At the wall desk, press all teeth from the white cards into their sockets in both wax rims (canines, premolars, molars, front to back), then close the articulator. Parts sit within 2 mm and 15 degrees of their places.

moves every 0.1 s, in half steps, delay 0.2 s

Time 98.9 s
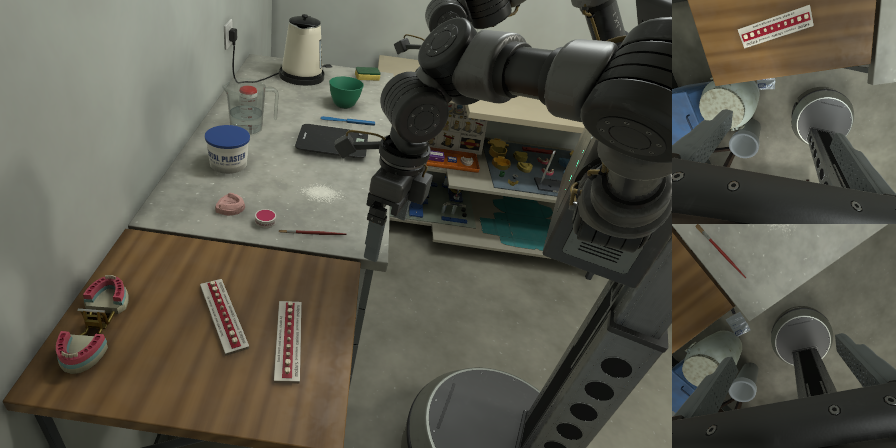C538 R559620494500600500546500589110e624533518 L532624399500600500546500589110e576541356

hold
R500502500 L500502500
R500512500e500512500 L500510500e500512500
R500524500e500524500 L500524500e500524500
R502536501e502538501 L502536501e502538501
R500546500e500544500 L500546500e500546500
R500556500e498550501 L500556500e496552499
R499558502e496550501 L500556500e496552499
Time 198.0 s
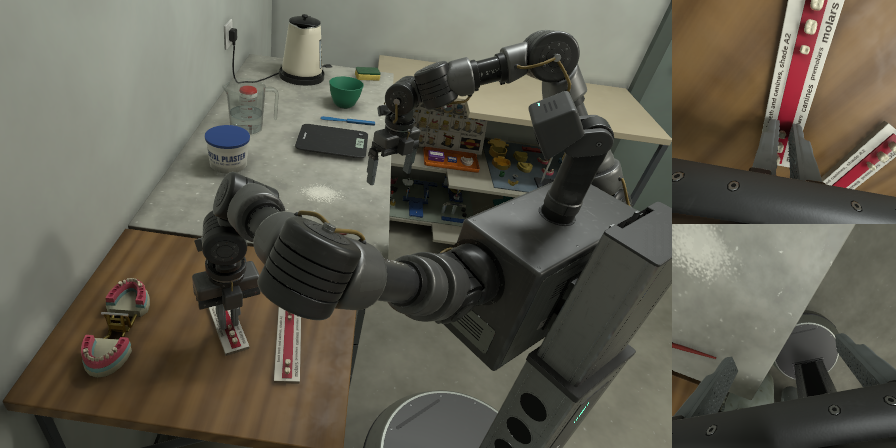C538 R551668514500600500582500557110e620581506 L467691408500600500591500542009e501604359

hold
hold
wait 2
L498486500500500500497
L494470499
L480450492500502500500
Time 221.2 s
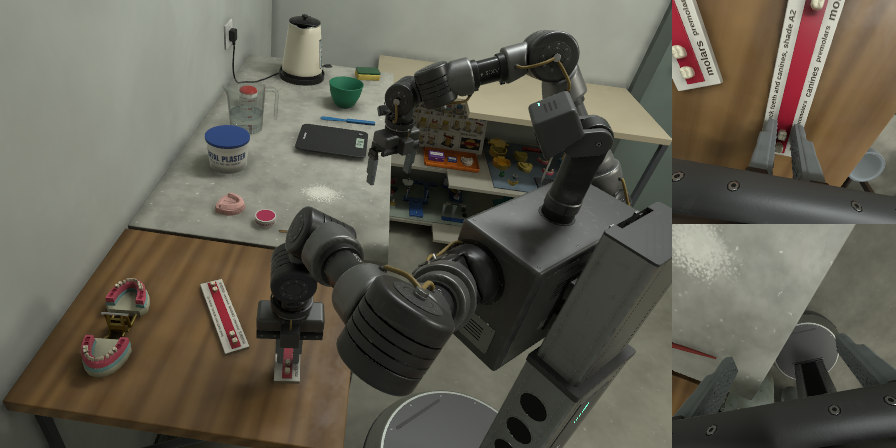C538 R551668514500600500582500557110e620581506 L497692389500600500600500503011e525606337

hold
L500500500500500500497
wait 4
L498484500500502500500
L492470500
L476452501500506502500
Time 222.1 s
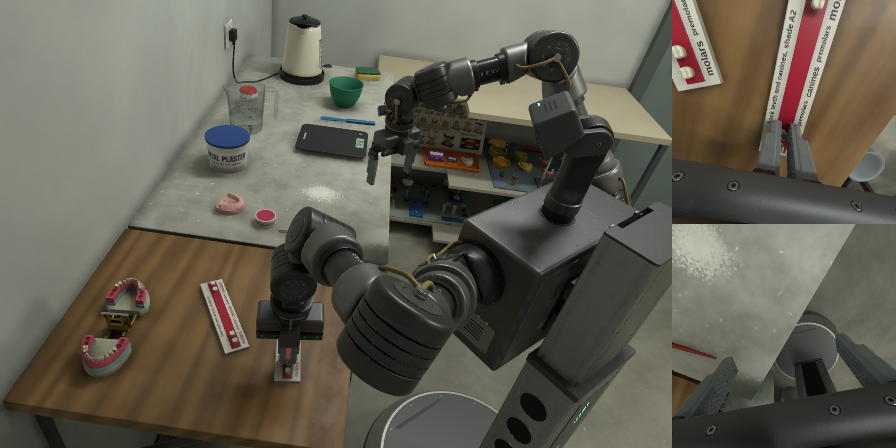C538 R551668514500600500582500557110e620581506 L496692389500600500600500503008e526606337

L457444499500510502500
L426444499500512500500
L404454500500510498500e471460553
L388470502500510500500e459458568
L382480501500510502500e452466570
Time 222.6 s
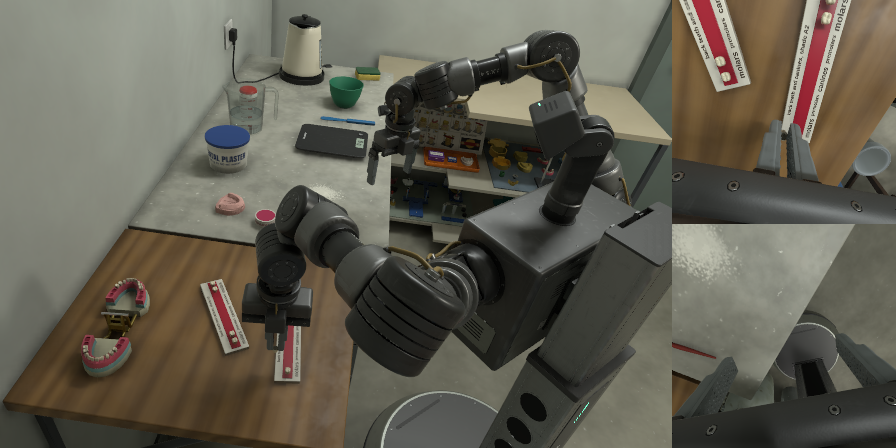C538 R551668514500600500582500557110e620581506 L484679389501600500600499496008e524599343

L381488499500510502500
L379492499498510502500
L379498499498512502500
L377502500500512502500
L379504499500512502500
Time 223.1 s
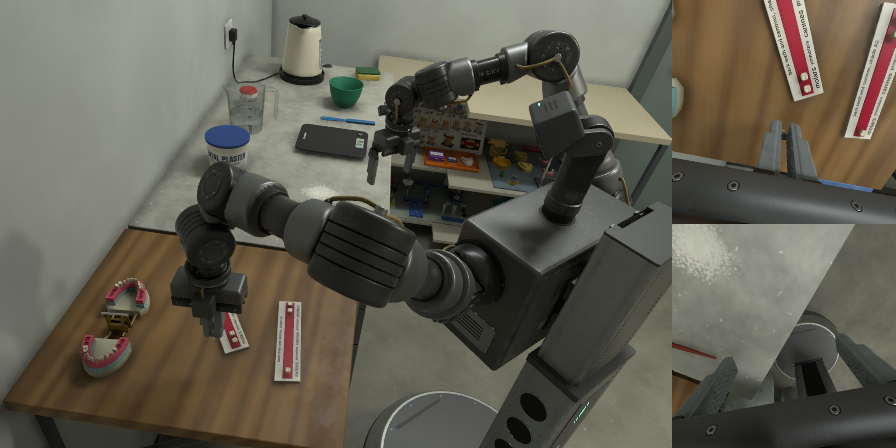C538 R551668514500600500582500557110e620581506 L458676389501600500599499488008e510594360

L383506499500510502500
L396504500498510502500
L412504500498510502500
L434502500500510502500
L455502499500508502500
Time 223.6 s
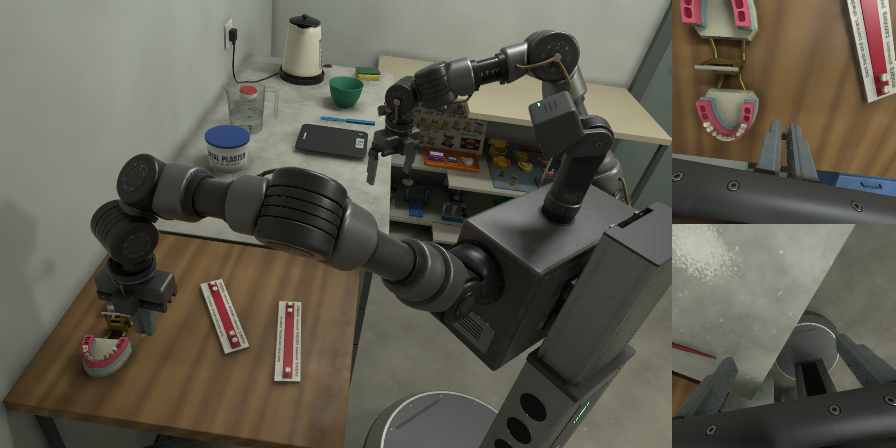C538 R551668514500600500582500557110e620581506 L429677389500600500598500478008e494599381

L477500499
L492500500
hold
hold
L502518500
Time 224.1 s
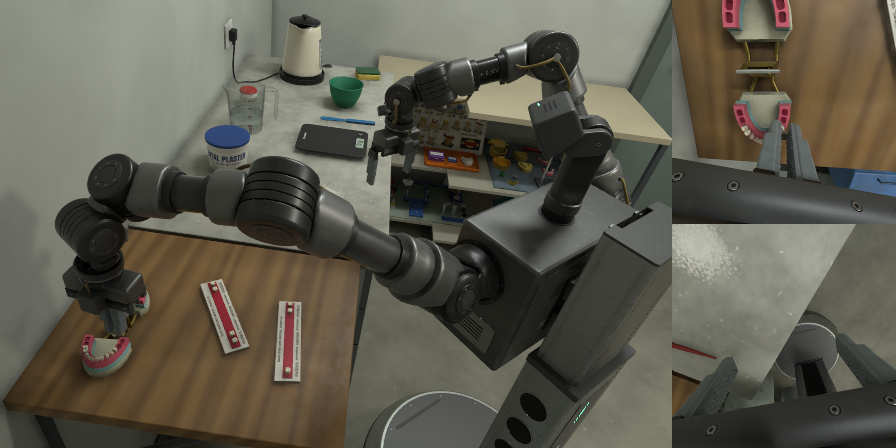C538 R551668514500600500582500557110e620581506 L423677389500600500597500475008e490601386

L502536500
L500542500
L500532500
L500520500
L502514500
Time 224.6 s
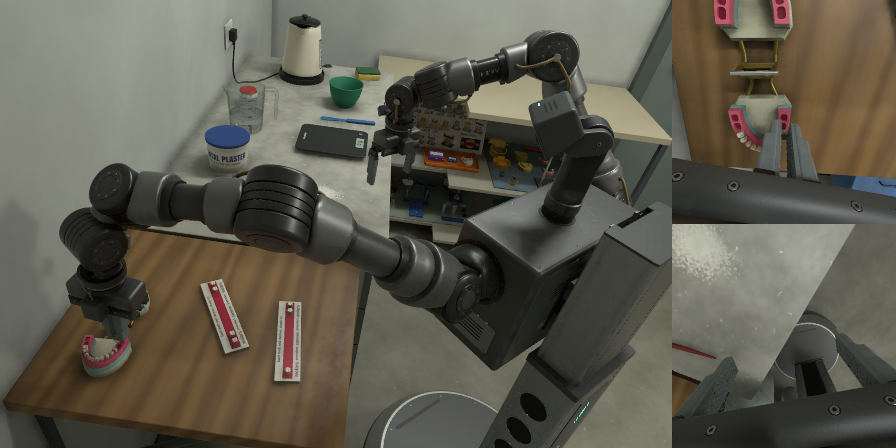C538 R551668514500600500582500557110e620581506 L423683389500600500597500475008e489604383

L500510500
L500512500
L500508500
hold
hold
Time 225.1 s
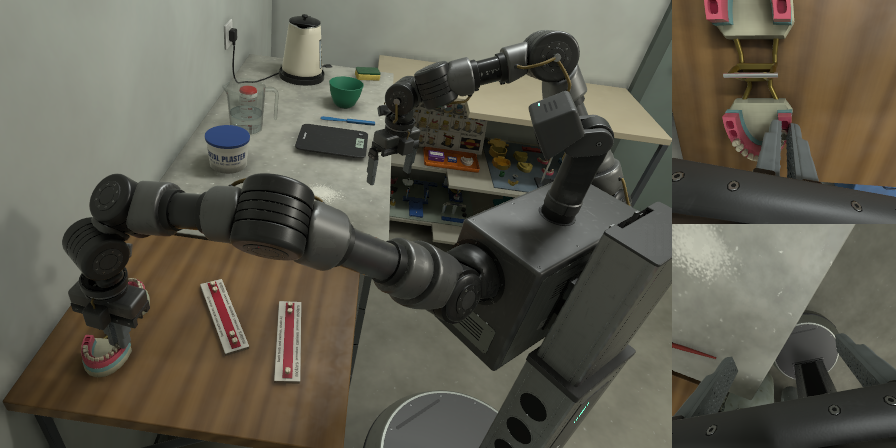C538 R551668514500600500582500557110e620581506 L423686389499600500597501475008e488605382

L500506500500500498510
hold
hold
hold
L502496500
L506484501500496500500
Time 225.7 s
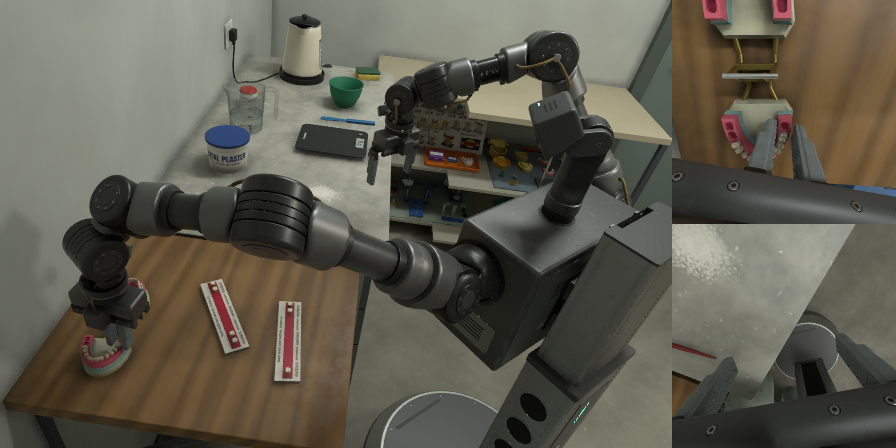C538 R551668514500600500582500557110e620581506 L423687389500600500597500475018e488606383

L513472503500492500500
L529462510500482500500
L550456516500472500500
L577458524500466500500
L597466530500466500500
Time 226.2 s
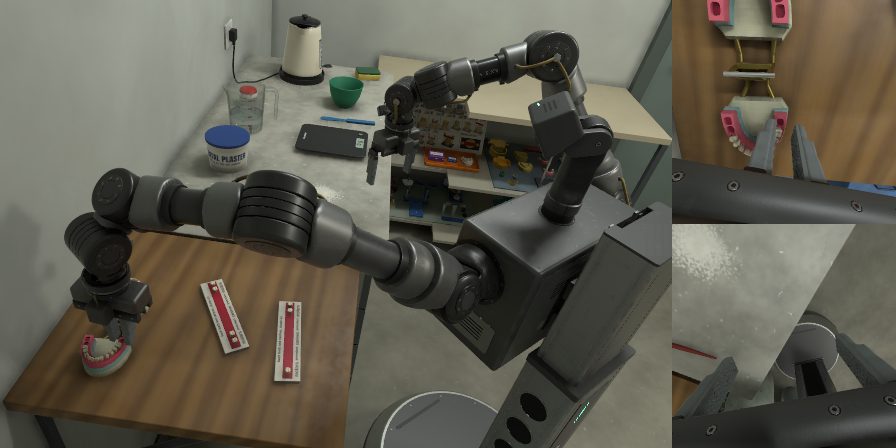C538 R551668514500600500582500557110e620581506 L428680391500600500599500486018e492601380

L605480533500466500500e559474434
L610492534500466498500e554482437
L610504536502466498500e552484446
L608512534502466498500e545488453
L594522529502464498500e532498460
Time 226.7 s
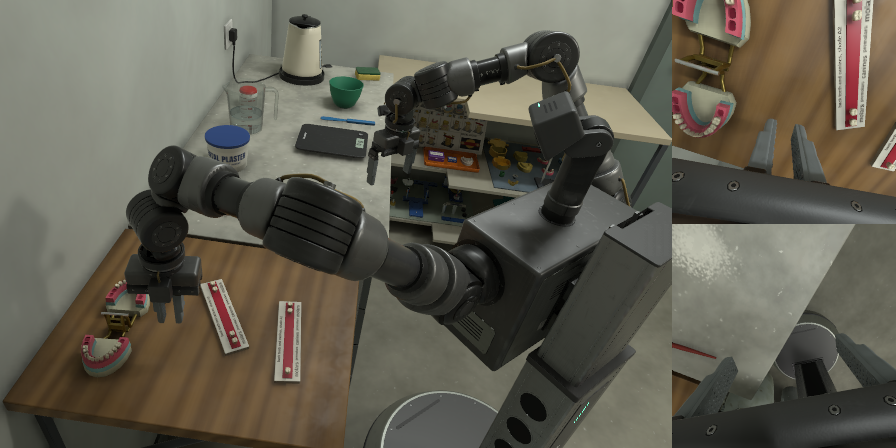C538 R551668514500600500582500557110e620581506 L452676398499600500599501514018e505596365

L577526524500466498500
L549528518500470498500
L529528510500474498500
L513518505502484498500
hold
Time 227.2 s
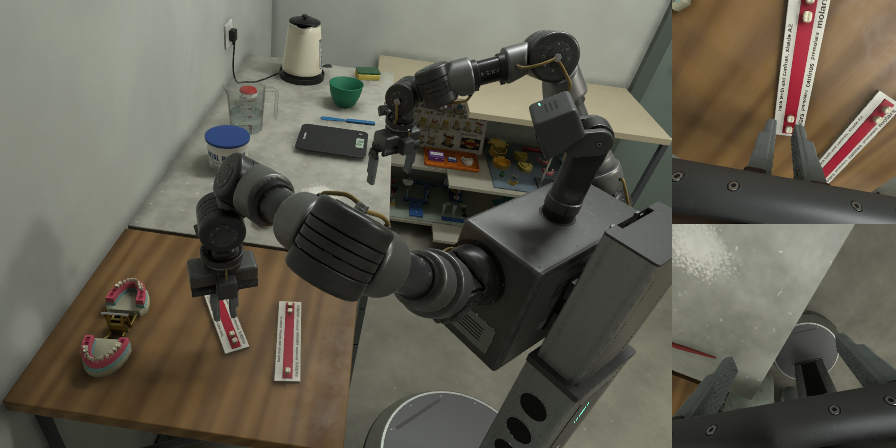C538 R551668514500600500582500557110e620581506 L468682403500600499592501539018e509597358

hold
hold
hold
L500520500
L500538500
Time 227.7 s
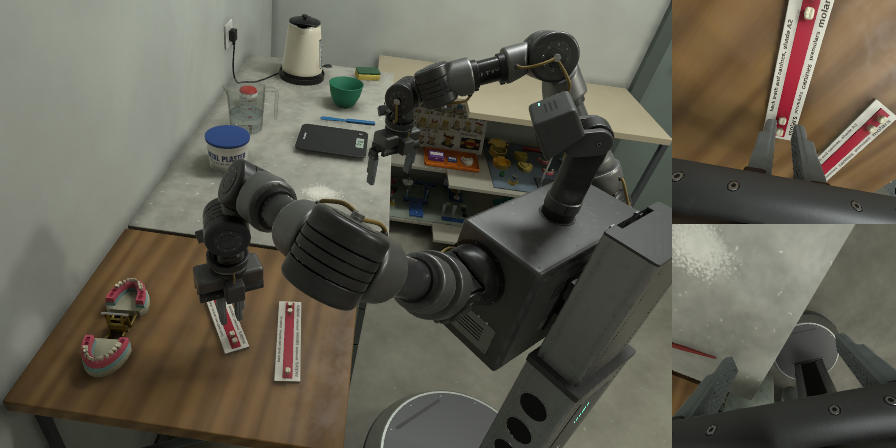C538 R551668514500600500582500557110e620581506 L469683404500600500591500542018e509598357

L500544500
L500534500
L500522500
L500512502
L500506500
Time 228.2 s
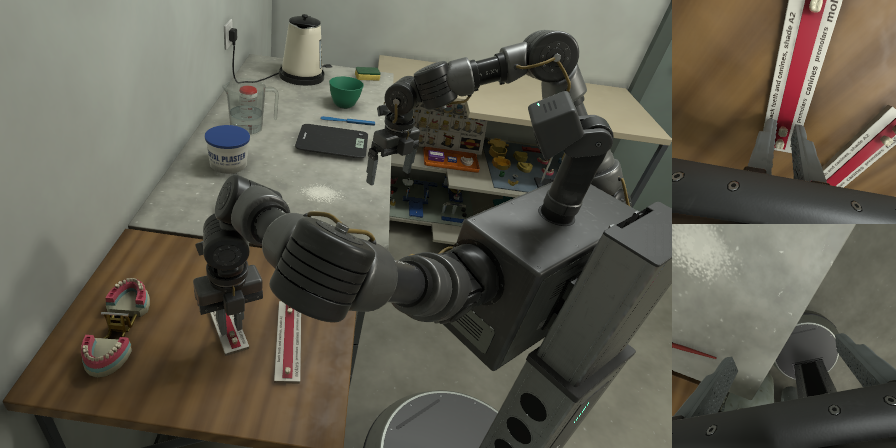C538 R551668514500600500582500557110e620581506 L469691403501600500591500542018e505603356

hold
hold
L502500500500498500494
hold
L500498500500500500494
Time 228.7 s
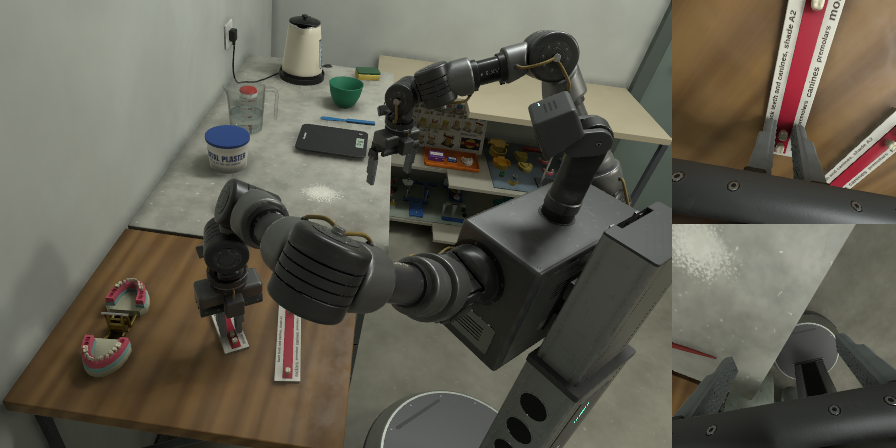C538 R551668514500600500582500557110e620581506 L468692403500600500591500542018e505603356

L500498500
L500500500500500500496
hold
L500500502500500502496
L500498502500500502497
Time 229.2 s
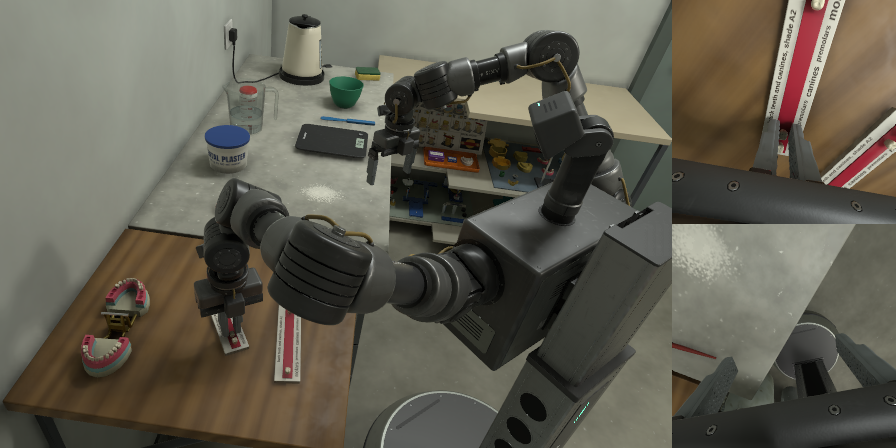C538 R551668514500600500582500557110e620581506 L469692403500600500591500542009e505603356

hold
hold
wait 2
L500486498
L493470497500502500500
L478450494500506500500
